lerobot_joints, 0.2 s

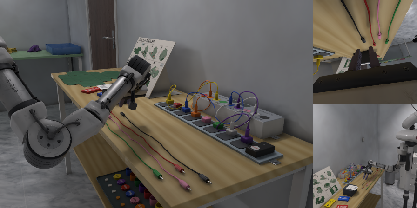R joints 54 43 -82 116 81 -83 133, 626 217 65, -14 69 -71, -98 -20 0, 22. Torso joints 683. Base. Camera 536 -773 368, 20 93 -30, 98 -21 0
{"j1.pos": 53.6, "j2.pos": 42.7, "j3.pos": -82.4, "j4.pos": 115.6, "j5.pos": 81.1, "j6.pos": -83.1, "j7.pos": 133.2, "grip.pos": 20, "t1.pos": 682.7, "forward.pos": 0.0, "left.pos": 0.0, "turn_left.pos": 0.0}

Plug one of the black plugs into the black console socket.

{"j1.pos": 50.9, "j2.pos": 42.1, "j3.pos": -83.0, "j4.pos": 112.7, "j5.pos": 80.6, "j6.pos": -82.2, "j7.pos": 130.4, "grip.pos": 20, "t1.pos": 682.7, "forward.pos": 0.1, "left.pos": 0.0, "turn_left.pos": 0.0}
